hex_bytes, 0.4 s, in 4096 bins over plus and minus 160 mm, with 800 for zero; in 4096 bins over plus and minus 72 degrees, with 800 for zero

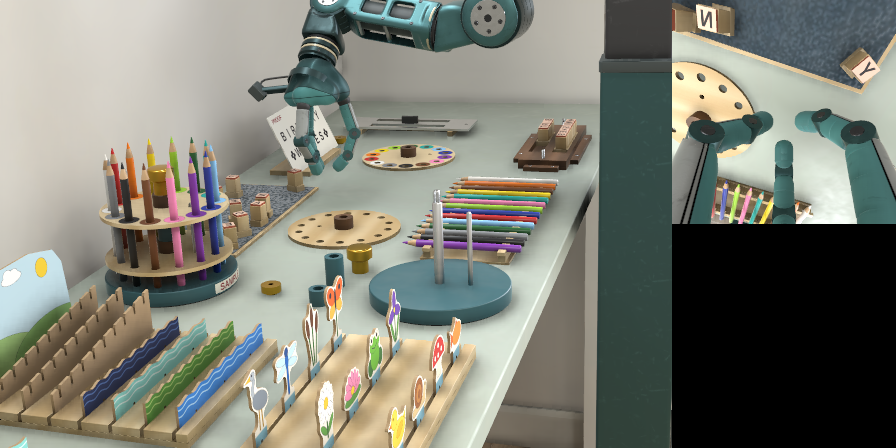R -45 448 1673, 4 99 -13, 54 9 83, 25, tips 0 -21 153, 18 10 152, -18 10 152. Base. Camera 515, -2 31 95, 100 6 0

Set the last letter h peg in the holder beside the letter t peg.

AF83D485779584E75CD4D800800800800800800800800800800800800
